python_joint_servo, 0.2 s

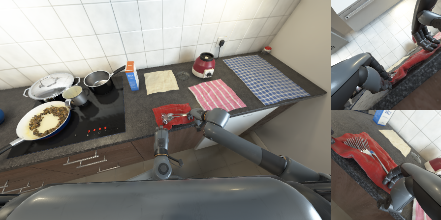R joints -1 56 -39 127 18 -54 38, 450 -181 918, 0 0 -100, 93 37 0, 40, tips 16 18 123, 26 75 125, 6 75 124, -15 76 121. L joints -5 26 -69 101 -83 -69 103, 392 -1 928, 71 2 -70, -70 -2 -71, 0, tips 16 -37 125, 24 -51 125, 6 -50 126, -13 -47 121. Torso joints 776. Base. Head -2 55. Camera 122 -2 1520, 57 -2 -82, -3 -100 0
right.servo_j([-0.018, 0.984, -0.681, 2.223, 0.316, -0.937, 0.658])
right.gripper.move(0.040)
right.move_thumb(0.016, 0.018, 0.123)
right.move_index(0.026, 0.075, 0.125)
right.move_middle(0.006, 0.075, 0.124)
right.move_ring(-0.015, 0.076, 0.121)
left.servo_j([-0.092, 0.446, -1.204, 1.761, -1.449, -1.198, 1.793])
left.gripper.move(0.000)
left.move_thumb(0.016, -0.037, 0.125)
left.move_index(0.024, -0.051, 0.125)
left.move_middle(0.006, -0.050, 0.126)
left.move_ring(-0.013, -0.047, 0.121)
torso.move(0.776)
base.move(0.000, 0.000, 0.000)
head.move(-0.033, 0.961)

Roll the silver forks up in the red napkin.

right.servo_j([-0.031, 0.987, -0.680, 2.227, 0.309, -0.931, 0.659])
right.gripper.move(0.043)
right.move_index(0.026, 0.077, 0.125)
right.move_middle(0.006, 0.078, 0.125)
right.move_ring(-0.015, 0.077, 0.121)
left.servo_j([-0.085, 0.447, -1.213, 1.734, -1.489, -1.213, 1.837])
left.move_thumb(0.019, -0.059, 0.117)
left.move_index(0.023, -0.039, 0.120)
left.move_middle(0.006, -0.045, 0.123)
left.move_ring(-0.013, -0.048, 0.120)
